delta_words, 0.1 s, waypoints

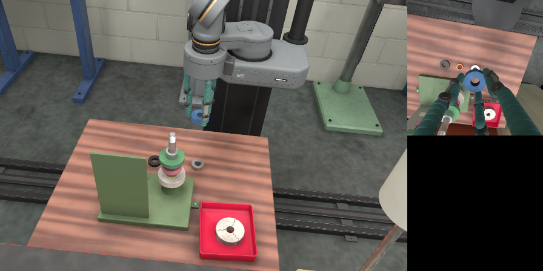R 36 595 740, 1 100 0, 68 -1 73, 46. Base. Camera 1499, 5 67 74, 100 -8 0

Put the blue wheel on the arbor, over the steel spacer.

R left 22 up 59 near 41 tipaway 0 close 7 B500500500
